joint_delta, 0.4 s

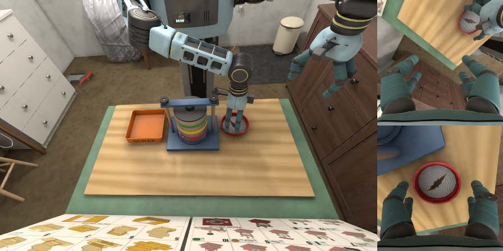R joints 91 -16 -110 63 -80 69 97, 426 158 862, 2 6 -100, -94 34 0, 112, tips 18 -66 131, 19 66 131, -19 66 131, -19 -66 131. L joints 100 62 -82 95 -84 107 -106, 481 325 1073, 0 0 -100, -77 -63 0, 79, tips 19 48 131, 19 -48 131, -19 -48 131, -19 48 131. Torso joints 687. Base. Camera 853 37 1404, -58 -9 -81, -3 100 -9

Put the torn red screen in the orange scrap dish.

R492496496479497495485500t500500500i500500500m500500500r500500500 L500500500500500500500501t500500500i500500500m500500500r500501500 B500500500
